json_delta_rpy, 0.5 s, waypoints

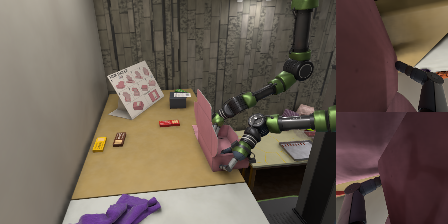R 514 -188 14, 67 34 -66, -26 94 21, 0, tips 0 -8 128, 12 6 129, -12 6 129. L 515 42 20, 67 -16 -73, 29 96 5, 7, tips 0 14 128, 12 -13 130, -12 -7 129. Base. Camera 809 766 643, -11 -90 -43, -99 14 -4

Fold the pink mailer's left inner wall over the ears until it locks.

{"right": {"position": {"x": -1.7, "y": -0.2, "z": -5.4}, "rotation": {"roll": 0.3, "pitch": -0.3, "yaw": 0.2}, "thumb": {"thumb_x": 0.0, "thumb_y": 10.8, "thumb_z": -5.1}, "index": {"index_x": 0.0, "index_y": -14.4, "index_z": -12.8}, "middle": {"middle_x": 0.0, "middle_y": -12.1, "middle_z": -6.4}}, "left": {"position": {"x": 0.3, "y": -0.8, "z": -10.6}, "rotation": {"roll": 0.1, "pitch": 0.1, "yaw": -0.1}, "grip": 0.00, "thumb": {"thumb_x": 0.0, "thumb_y": -4.8, "thumb_z": -1.8}, "index": {"index_x": 0.0, "index_y": 1.7, "index_z": -0.6}, "middle": {"middle_x": 0.0, "middle_y": 2.2, "middle_z": -0.8}}, "base": {"forward": -0.1, "left": 0.0, "turn_left": 0.0}}
